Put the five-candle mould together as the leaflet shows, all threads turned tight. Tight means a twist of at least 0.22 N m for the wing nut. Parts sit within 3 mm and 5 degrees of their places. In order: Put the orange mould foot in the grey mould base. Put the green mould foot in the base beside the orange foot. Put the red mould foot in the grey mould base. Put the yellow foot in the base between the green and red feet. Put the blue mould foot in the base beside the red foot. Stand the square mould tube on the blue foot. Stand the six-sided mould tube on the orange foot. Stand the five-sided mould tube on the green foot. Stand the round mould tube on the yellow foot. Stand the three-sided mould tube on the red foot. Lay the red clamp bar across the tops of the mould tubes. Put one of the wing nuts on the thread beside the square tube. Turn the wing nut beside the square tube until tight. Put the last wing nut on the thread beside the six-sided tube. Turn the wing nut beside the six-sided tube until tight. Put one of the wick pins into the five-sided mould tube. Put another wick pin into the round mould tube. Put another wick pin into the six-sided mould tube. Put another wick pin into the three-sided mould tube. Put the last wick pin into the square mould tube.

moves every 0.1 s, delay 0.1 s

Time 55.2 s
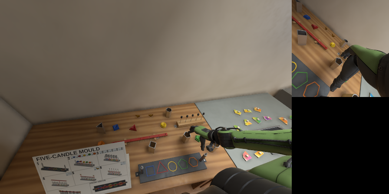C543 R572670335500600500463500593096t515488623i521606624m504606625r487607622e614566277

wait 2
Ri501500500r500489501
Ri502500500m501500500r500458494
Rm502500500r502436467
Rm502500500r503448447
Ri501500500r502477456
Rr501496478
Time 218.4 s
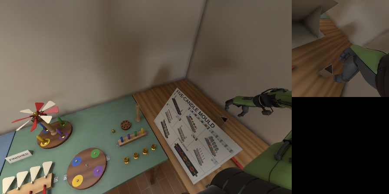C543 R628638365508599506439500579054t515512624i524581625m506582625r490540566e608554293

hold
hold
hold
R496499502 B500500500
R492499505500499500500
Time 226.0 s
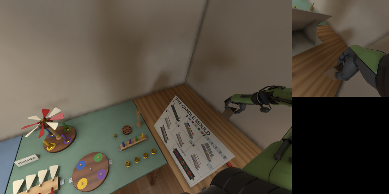C543 R625637367507600506437500578031t515522624i524566625m506569625r490543556e607551293

R499485499e501482499
R499491499e500490500
hold
hold
hold
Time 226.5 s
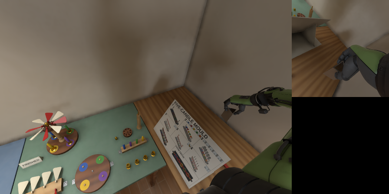C543 R625638366508599507437500578031t515522624i524566625m506569625r490543556e608553293

hold
hold
B499500498
R500499500 B494500490
B486500477
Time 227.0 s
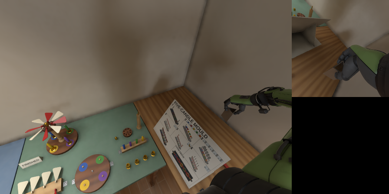C544 R625638366508599506437500578031t515522624i524566625m506569625r490543556e607553294

R502499497 B478501464
B470501452
R503498495 B464502443
B459502435
R500499499 B455503427
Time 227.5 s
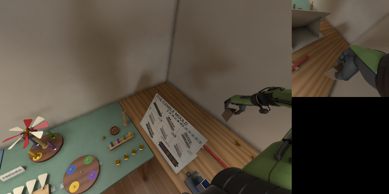C543 R626638366508599506438500578031t515522624i524566625m506569625r490543556e607553293

R500499499 B452503423
B450504420
B449504419
B451504421
B453503426
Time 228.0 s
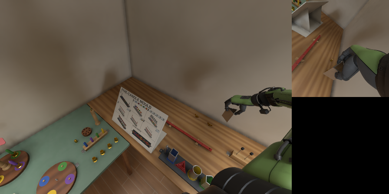C543 R626638366508599507438500578031t515522624i524566625m506569625r490543556e607553293

B457503432
R497499502 B461503438
B468502447
B475502460
R497500503 B482501472
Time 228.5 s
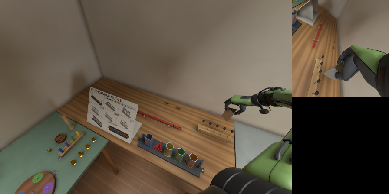C543 R625638366508599507438499578031t515522624i524566625m506569625r490543556e606553296

R496500504 B489501484
R496499504 B496501498
B498501510
B497501525
R499500501 B494500540
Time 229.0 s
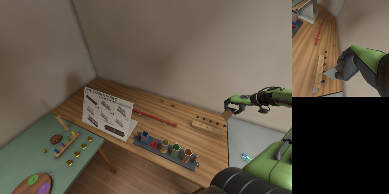C543 R625638366508599507437500578031t515522624i524566625m506569625r490543556e608553291

B492500554
R498499500 B490500564
B489500572
R498500501 B488500578
B488500580
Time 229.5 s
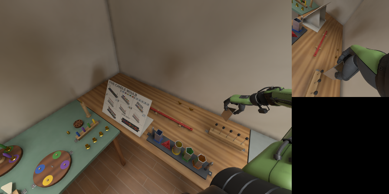C543 R625638367508599507438500578031t515522624i524566625m506569625r490543556e607553293

R499499500 B488500579
B489500574
B490500566
B491500556
R501500499 B493500543
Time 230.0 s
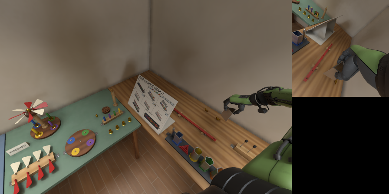C543 R624638367508599506437500578031t515522624i524566625m506569625r490543556e609553292

B496500528
R502499499
R502500499
hold
hold
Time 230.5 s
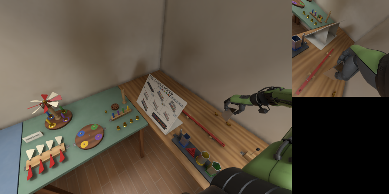C543 R625638366508599507438500578031t515522624i524566625m506569625r490543556e608553293

hold
hold
hold
R502500501501504501500
R505502501503508503500
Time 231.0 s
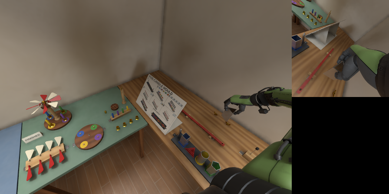C543 R625638367508599507439499579031t515522624i524566625m506569625r490543556e608553293

R507510500504513503500
R506517499505516502500
R504523499505518502500
R501524499505519501500
R498524498503519500500
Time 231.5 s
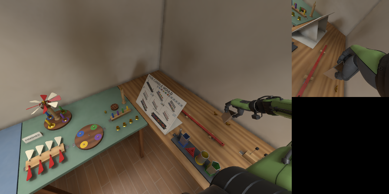C543 R628648367507599513467490594031t515522624i524566625m506569625r490543556e611559286

R495523497503519500500
R491522496502519498500
R489520495502519497500
R488517494503518496500
R486514491504518495500
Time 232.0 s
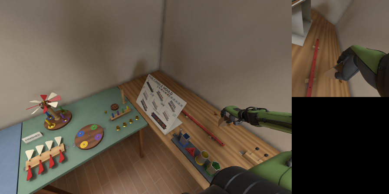C543 R624658364514598514496487599031t515522624i524566625m506569625r490543556e613564281

R484512488504518496500
R481510484504518498500
R479510482504518501500
R476511481505518502500
R473512480504519503500
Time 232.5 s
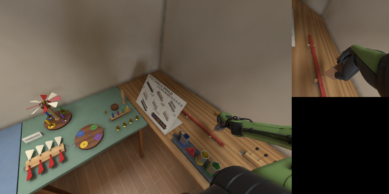C543 R614664357521597515527480594031t515522624i524566625m506569625r490543556e614573274

R470511480503519503500
R467510480502518504500
R465509480500518504500
R463508480498518504500
R461506479496518505500
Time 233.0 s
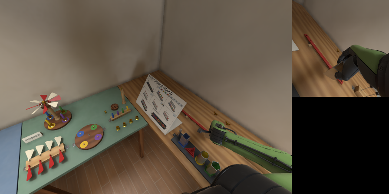C543 R597669346518598511558481579031t515522624i524566625m506569625r490543556e607595262

R460505478495518506500
R460504477494517506500
R462504478494515507500
R466504480494512507500
R475506485495509505500
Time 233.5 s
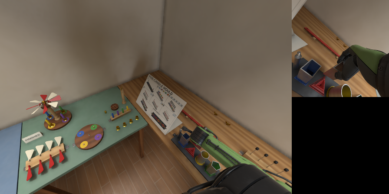C543 R576672334507600497580496560031t515522624i524566625m506569625r490543556e594614258

R484508491496506504500
R492506496
hold
hold
hold
R500502500
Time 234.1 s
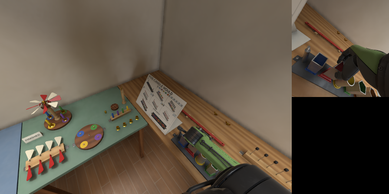C543 R573673332504600494582500557031t515522624i524566625m506569625r490543556e589618257

R500505500e500505500
R500508499e500508500
R499506499
hold
hold
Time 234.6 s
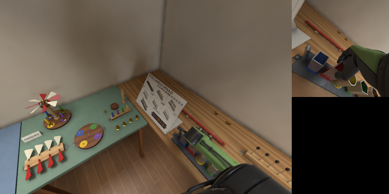C543 R573674332504600494582500557031t515522624i524566625m506569625r490543556e589618257

hold
hold
R500503500e500503500
R500508500e500509500
R500512500e500513500
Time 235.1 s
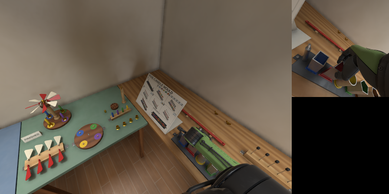C543 R573674332504600494582500557031t515522624i524566625m506569625r490543556e589619257

R499511500e500512500
Re500506500
hold
Rt503519496m500491497
R500501500
